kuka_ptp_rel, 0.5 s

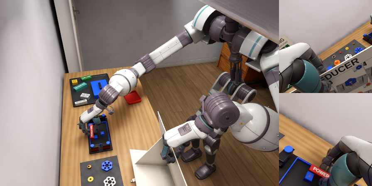R joints 76 18 -51 71 19 -75 56, 929 -87 39, 1 3 -100, 96 -27 1, 17, tips 21 38 153, 34 75 155, 9 74 153. L joints 69 56 -25 102 64 -82 9, 754 402 296, 1 0 -100, -96 28 -1, 0, tips 21 -47 152, 29 -65 154, 5 -67 153. Torso joints 479. Base. Camera 1109 751 943, -40 -69 -61, -87 49 3

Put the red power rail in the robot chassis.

R: PTP_REL {A1 -0.03, A2 0.04, A3 -0.01, A4 0.15, A5 -0.03, A6 -0.08, A7 0.05}
R: GRIP(26.4)
R: SET_thumb({thumb_x -0.1, thumb_y -5.4, thumb_z -0.1})
R: SET_index({index_x 0.1, index_y 4.3, index_z 0.1})
R: SET_middle({middle_x 0.2, middle_y 6.2, middle_z 0.5})
L: PTP_REL {A1 -0.08, A2 0.09, A3 0.06, A4 0.10, A5 0.05, A6 0.03, A7 0.03}
